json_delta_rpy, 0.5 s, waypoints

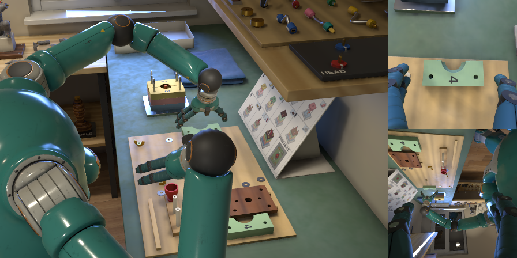R 302 -243 332, 8 76 -64, -100 10 -1, 126, tips 0 -75 146, 12 74 147, -12 74 147. L 606 311 70, 10 47 -87, 97 -23 -1, 126, tips 0 80 143, 12 -79 144, -12 -79 144. Base. Camera 27 -945 877, 34 78 -52, 91 -40 0

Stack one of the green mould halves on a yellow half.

{"right": {"position": {"x": 0.0, "y": 0.1, "z": 0.1}, "thumb": {"thumb_x": 0.0, "thumb_y": 0.1, "thumb_z": 0.0}, "index": {"index_x": 0.0, "index_y": -0.1, "index_z": 0.0}, "middle": {"middle_x": 0.0, "middle_y": -0.1, "middle_z": 0.0}}, "left": {"position": {"x": 0.4, "y": -0.6, "z": -41.9}, "rotation": {"roll": -0.3, "pitch": -0.2, "yaw": 1.4}, "thumb": {"thumb_x": 0.0, "thumb_y": 0.3, "thumb_z": -0.1}, "index": {"index_x": 0.0, "index_y": -0.7, "index_z": -0.4}, "middle": {"middle_x": 0.0, "middle_y": -0.5, "middle_z": -0.4}}, "base": {"forward": 0.0, "left": 0.2, "turn_left": 0.0}}
